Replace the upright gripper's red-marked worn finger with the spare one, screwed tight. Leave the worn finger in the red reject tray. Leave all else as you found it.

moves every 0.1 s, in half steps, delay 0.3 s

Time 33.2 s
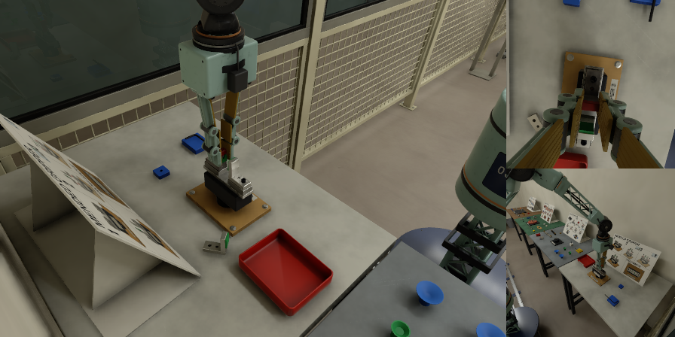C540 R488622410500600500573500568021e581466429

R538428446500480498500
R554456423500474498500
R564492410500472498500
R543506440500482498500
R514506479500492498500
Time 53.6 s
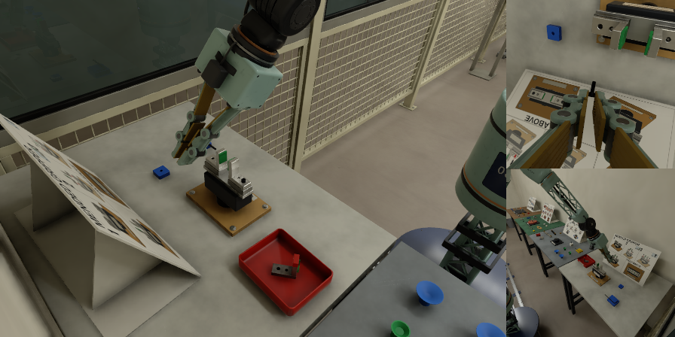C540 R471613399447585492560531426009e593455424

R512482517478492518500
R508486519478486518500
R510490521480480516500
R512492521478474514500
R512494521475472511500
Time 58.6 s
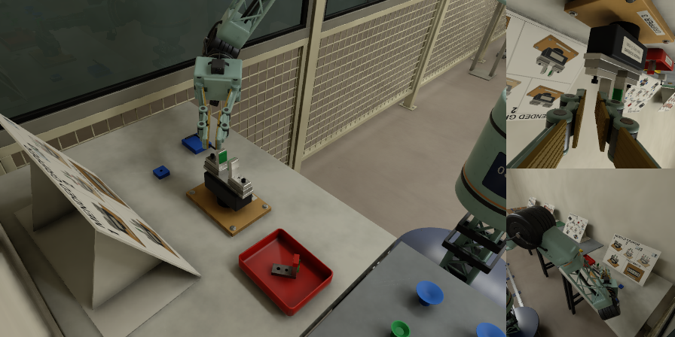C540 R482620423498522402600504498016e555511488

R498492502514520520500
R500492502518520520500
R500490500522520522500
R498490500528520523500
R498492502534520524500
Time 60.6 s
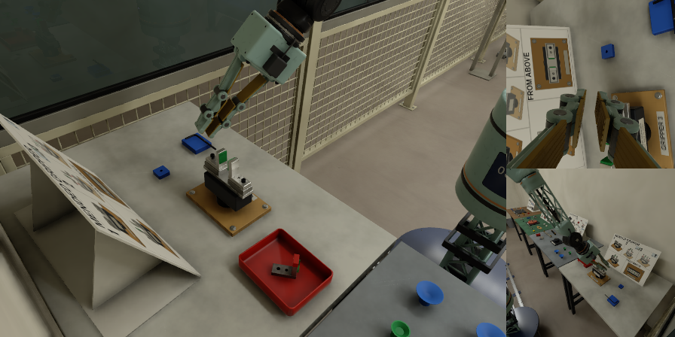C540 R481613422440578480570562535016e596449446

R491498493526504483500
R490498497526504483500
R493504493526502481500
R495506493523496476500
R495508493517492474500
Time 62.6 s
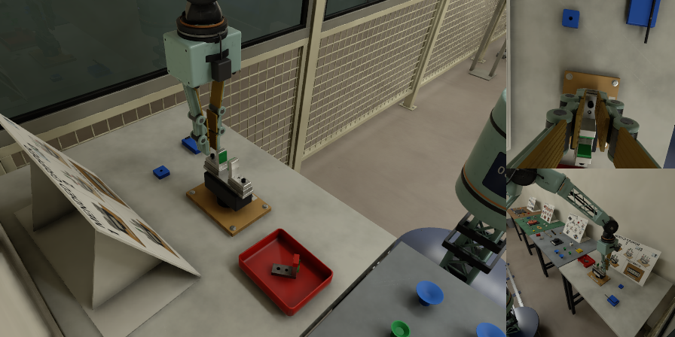C540 R481621418500600500573500568015e577469433

R492508499
R495504491
R510502479
R524502468
R526500479
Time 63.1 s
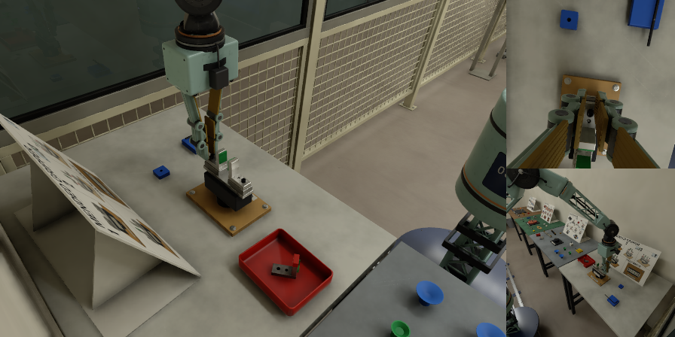C540 R480625419501600500573499568013e575472433

R518498502
R497498524
R476498534
R474502521
R482502498
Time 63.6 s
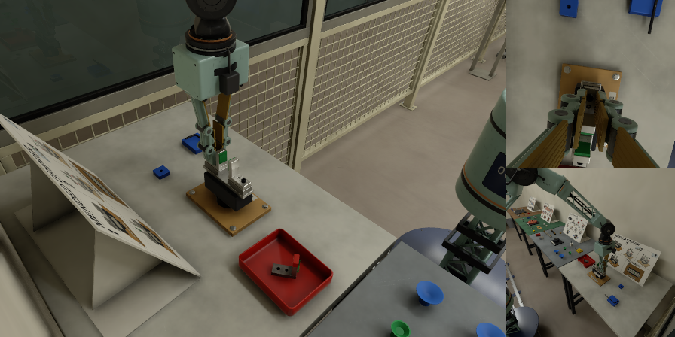C540 R484625415499600500573500568014e577470431

R503500476
R522500468
R526500481
R520500500
R499498524
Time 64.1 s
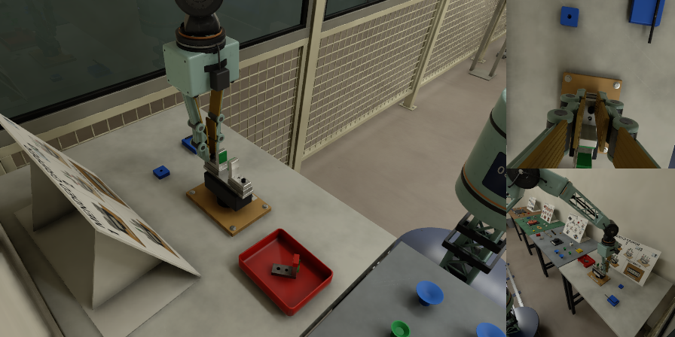C540 R481625417501600500573499568014e575472433

R478498534
R474500521
R480500498
R503500476
R522502468
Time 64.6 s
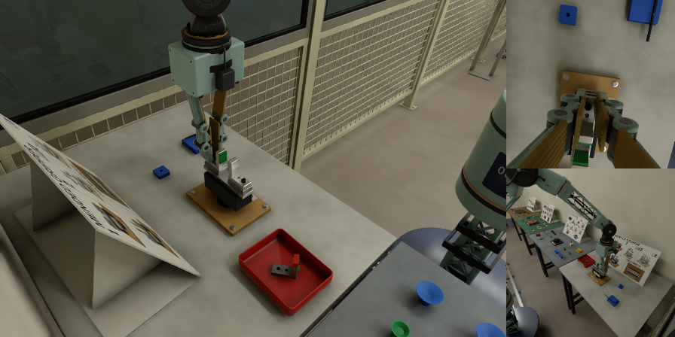C540 R481625418500600500573500568014e576471433

R528500479
R520498500
R497498524
R476498534
R472498521
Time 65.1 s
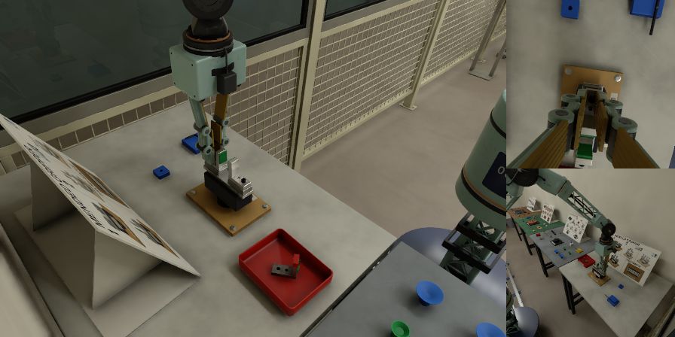C540 R484626415500600500573500568013e577470431

R482498498
R503498476
R522500468
R526500481
R520500502
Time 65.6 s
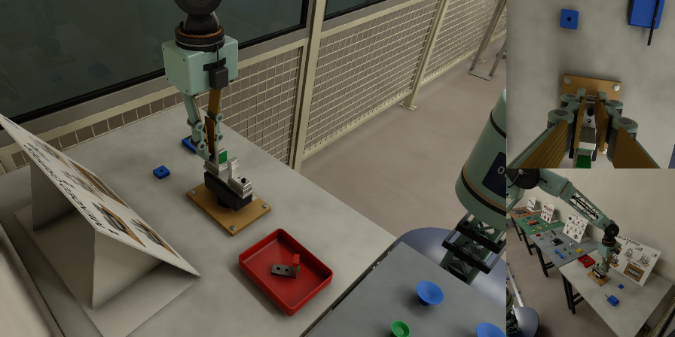C540 R480625418501600500573499568014e575472434

R497500524
R478500532
R474500521
R482500500
R503500476
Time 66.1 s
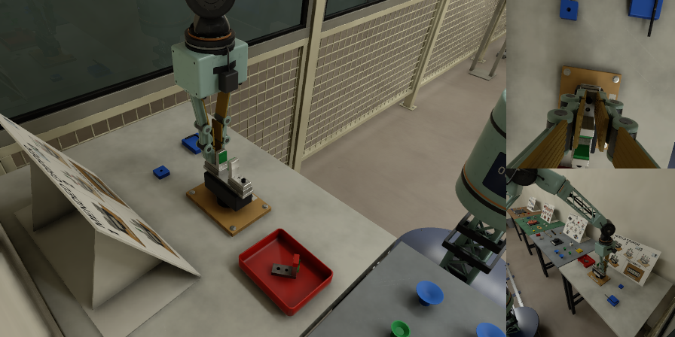C540 R483625417499600500573501568014e577470432

R522502468
R526502479
R520502500
R499502524
R478500534
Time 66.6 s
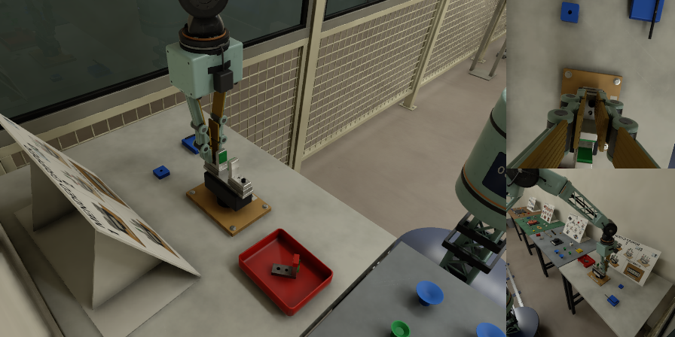C540 R483625415500600501573499568014e576471432

R481500530
hold
hold
hold
R494502497
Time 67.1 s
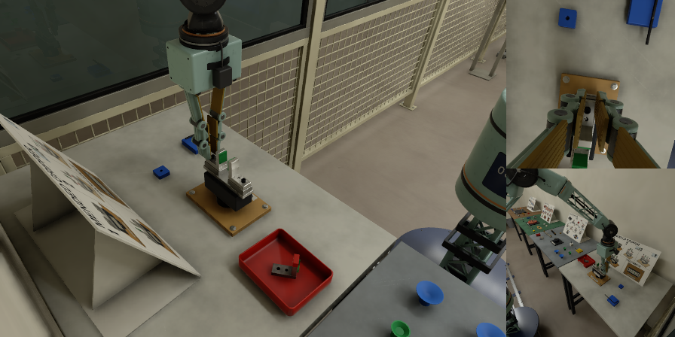C540 R481625419500600499573501568015e576471434

R491502487
R503502474
R522502468
R526502481
R520502500
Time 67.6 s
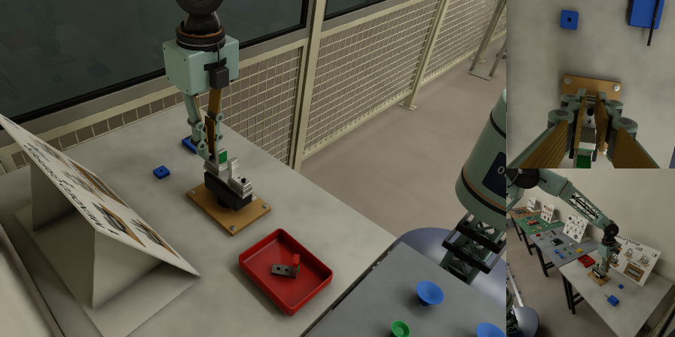C540 R480625418500600500574500568014e575472434

R500500522
R478498532
R472498521
R478498500
R503500476
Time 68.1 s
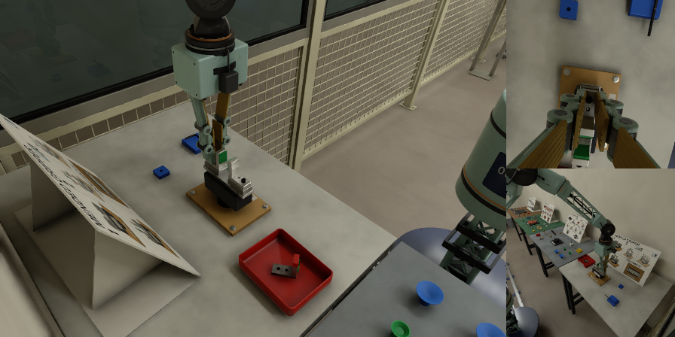C540 R484626416499600500573500568014e577470432

R524502468
R528502479
R518500502
R497500524
R478500536
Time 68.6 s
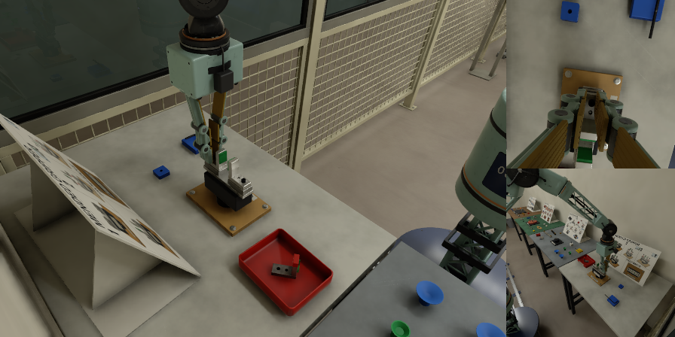C540 R483625415500600501573499568013e576471432

R481502528
R494502515
hold
hold
R494500497
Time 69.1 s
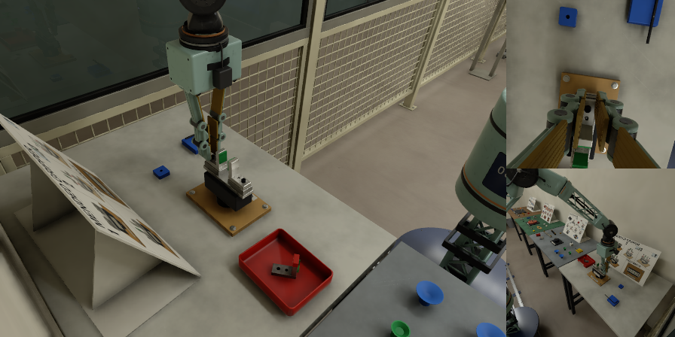C540 R481625419500600499573501568014e576471434

R491500489
R503500476
R524500468
R528500479
R520500502
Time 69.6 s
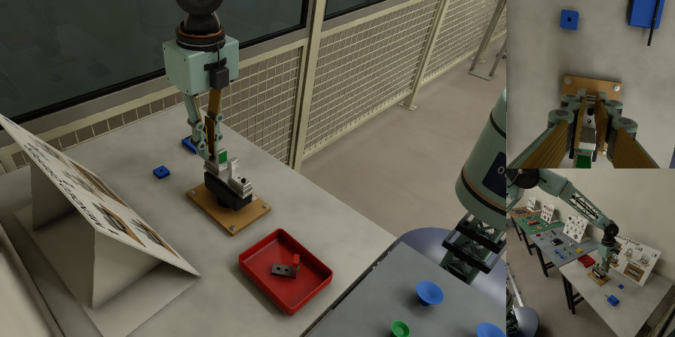C540 R480625418500600500574500568014e575472434

R497500524
R478500534
R481502528
hold
R501502508
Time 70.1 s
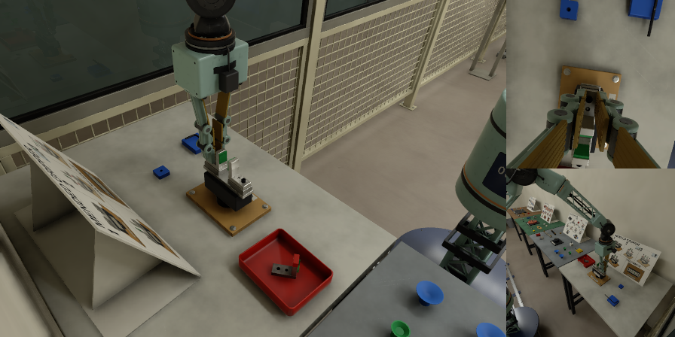C540 R483625417499600500573501568014e577469432

hold
R503498506502500500506
R503488512
R500478522
R497490550502500498500
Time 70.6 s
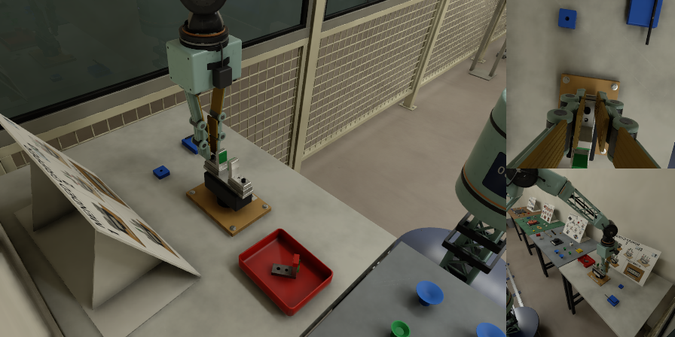C540 R481625419500600499574501568015e576471434

R496510578
R494532592
R496540594
R494544592
R495548586
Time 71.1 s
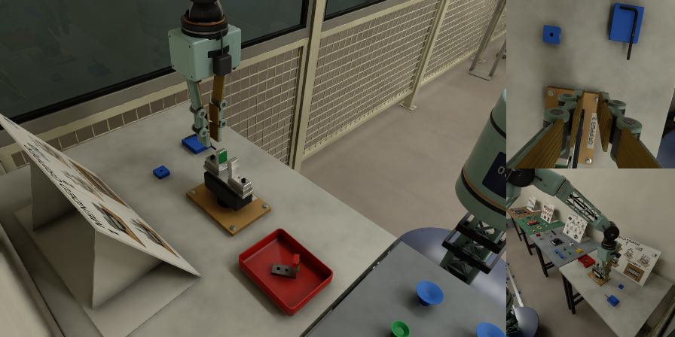C540 R480624430500600500574500568021e576470440

R497546566
R497538546
R498522522
R499508508
hold
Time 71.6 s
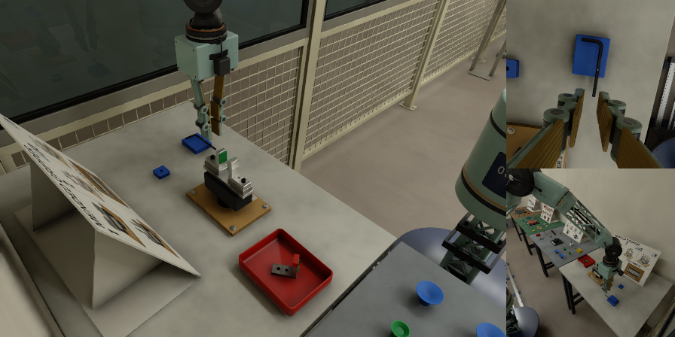C540 R479637454501600499574500568021e570476453

hold
R498518498
R498538498
R498552500
R500546500
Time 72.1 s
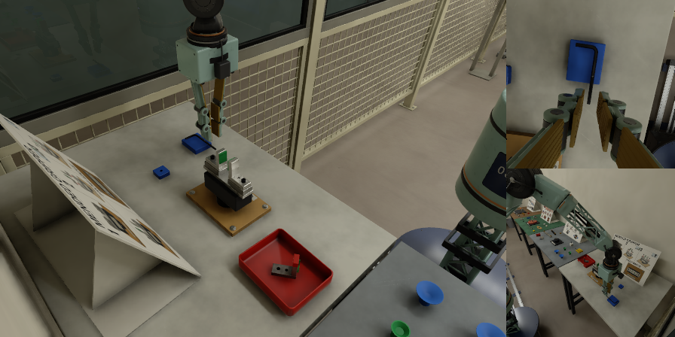C540 R479639456500600500574500568021e569478455

R500536500
R500524500
R500510500
hold
hold
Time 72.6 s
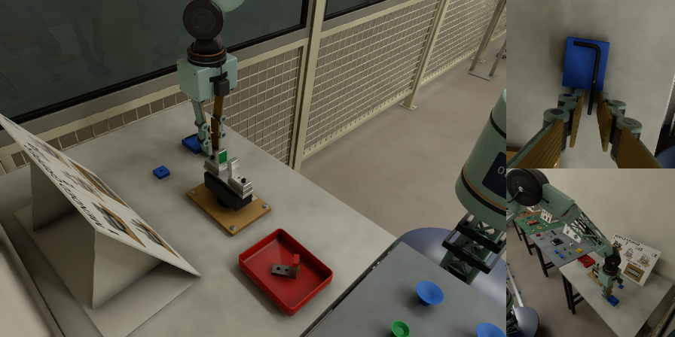C540 R479650455501600500574500568021e564484454

R500500500500502500479
hold
R500500500500500500500
hold
hold
hold
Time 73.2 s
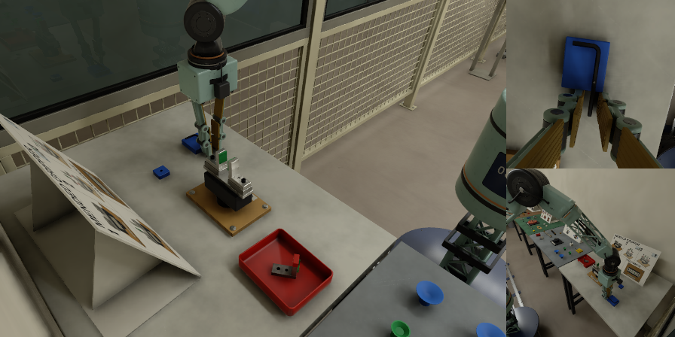C540 R479651455500600500574500567021e564485454

hold
hold
R500476500504508504500
R498452498505518511500
R496436496508530517500
R494442495510540521500
